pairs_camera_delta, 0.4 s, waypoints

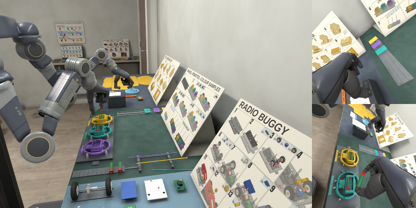R -258 22 941, 1 94 34, 30 -33 90, 30, tips 15 16 125, 14 76 125, 6 45 63, -10 42 56, -22 42 51. L -192 -87 1276, 2 94 34, -99 7 -15, 24, tips 16 -20 106, 16 -74 107, 6 -44 74, -10 -40 66, -22 -39 60. Base. Camera 473, -2 -94 -34

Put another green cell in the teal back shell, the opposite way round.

R: position x=+2 y=+10 z=+8 rotation rx=-0.6 ry=-14.8 rz=-5.6 grip=-15 thumb thumb_x=+0 thumb_y=+16 thumb_z=-2 index index_x=+2 index_y=-15 index_z=-3 middle middle_x=+0 middle_y=+0 middle_z=+0 ring ring_x=+0 ring_y=+1 ring_z=-1 little little_x=+0 little_y=+0 little_z=+0 | L: position x=+0 y=+0 z=+0 thumb thumb_x=+0 thumb_y=+0 thumb_z=+0 index index_x=+0 index_y=+0 index_z=+0 middle middle_x=+0 middle_y=+0 middle_z=+0 ring ring_x=+0 ring_y=+0 ring_z=-1 little little_x=+0 little_y=+0 little_z=+0 | base forward=+0 left=+0 turn_left=+0.0
